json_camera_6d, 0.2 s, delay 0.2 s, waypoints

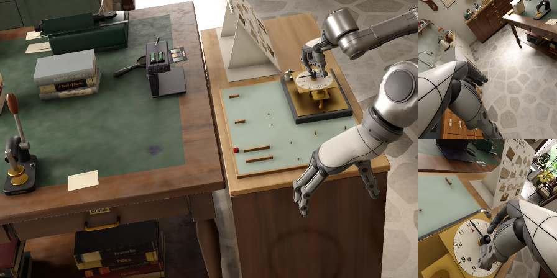R 336 -208 1975, 12 80 59, -51 -46 73, 14, tips 16 29 122, 18 72 124, 7 47 79, -11 43 71. L 220 94 1056, 13 79 60, 99 -16 -1, 104, tips 9 10 133, 25 -112 135, 6 -113 135, -11 -113 131. Base. Camera 1172, -13 -79 -60
{"right": {"position": [0.336, -0.208, 1.975], "rotation": [-0.852, 0.387, -0.351, -0.509, -0.459, 0.728], "gripper": 0.014, "thumb": [0.016, 0.029, 0.122], "index": [0.018, 0.072, 0.124], "middle": [0.007, 0.047, 0.079], "ring": [-0.011, 0.043, 0.071]}, "left": {"position": [0.220, 0.094, 1.056], "rotation": [-0.086, -0.595, 0.799, 0.988, -0.155, -0.009], "gripper": 0.104, "thumb": [0.009, 0.010, 0.133], "index": [0.025, -0.112, 0.135], "middle": [0.006, -0.113, 0.135], "ring": [-0.011, -0.113, 0.131]}, "base": [0.000, 0.000, 0.000]}

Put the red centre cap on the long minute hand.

{"right": {"position": [0.334, -0.219, 1.966], "rotation": [-0.849, 0.391, -0.357, -0.515, -0.457, 0.725], "gripper": 0.015, "thumb": [0.017, 0.029, 0.122], "index": [0.017, 0.072, 0.124], "middle": [0.007, 0.047, 0.080], "ring": [-0.011, 0.043, 0.069]}, "left": {"position": [0.220, 0.094, 1.056], "rotation": [-0.087, -0.596, 0.798, 0.988, -0.154, -0.008], "gripper": 0.104, "thumb": [0.009, 0.010, 0.133], "index": [0.025, -0.112, 0.135], "middle": [0.006, -0.113, 0.135], "ring": [-0.011, -0.113, 0.131]}, "base": [0.000, 0.001, 0.000]}
